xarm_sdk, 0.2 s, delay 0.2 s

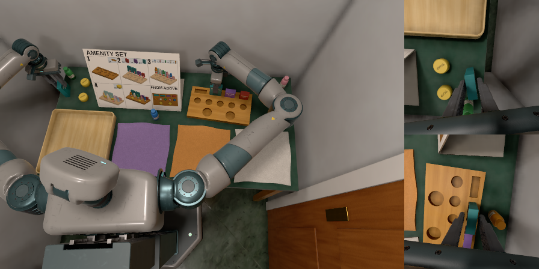R 603 -366 85, 1 0 -100, 98 -20 1, 36. L 645 400 77, 0 0 -100, -11 99 0, 29. Base. Camera -30 -275 1161, 34 -1 -94, -3 -100 0
right.set_servo_cartesian([603.0, -365.6, 84.8, 179.6, -0.3, 78.7])
right.set_gripper_position(239)
left.set_servo_cartesian([645.1, 400.5, 77.4, -179.9, -0.2, -173.7])
left.set_gripper_position(192)
base.move(0.0, 0.0, 0.0)

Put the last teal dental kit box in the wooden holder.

right.set_servo_cartesian([602.9, -365.4, 84.9, 179.5, -0.3, 78.7])
left.set_servo_cartesian([645.2, 400.7, 77.4, -179.9, -0.2, -173.7])
left.set_gripper_position(152)
